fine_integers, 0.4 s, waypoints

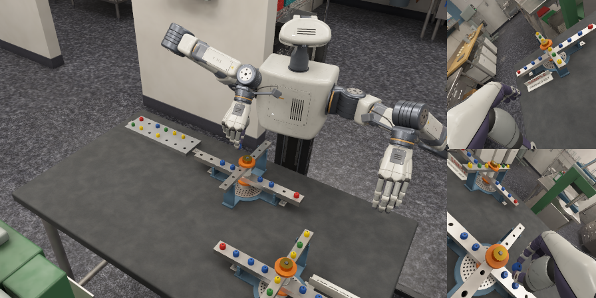R 463 -73 167, 2 -1 -100, 100 2 2, 5, tips 14 33 125, 15 61 126, 7 45 64, -10 42 57, -22 41 52. L 557 383 212, 0 0 -100, -100 0 0, 96, tips 15 12 123, 21 -106 124, 4 -106 125, -13 -107 122, -28 -104 102. Base. Camera 1465 308 971, -73 -32 -61, -41 91 2
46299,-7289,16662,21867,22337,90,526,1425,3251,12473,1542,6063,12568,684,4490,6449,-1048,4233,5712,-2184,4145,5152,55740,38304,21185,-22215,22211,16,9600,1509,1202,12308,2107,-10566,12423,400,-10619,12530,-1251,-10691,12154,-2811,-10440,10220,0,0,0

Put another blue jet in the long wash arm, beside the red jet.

49731,7638,13788,23441,20612,176,0,1525,4096,12264,1656,5154,12277,680,4493,6466,-1068,4259,5709,-2120,4069,5206,55729,38304,21211,-22216,22217,-1,9600,1509,1202,12308,2107,-10566,12423,400,-10619,12530,-1251,-10691,12154,-2811,-10440,10220,0,3,2
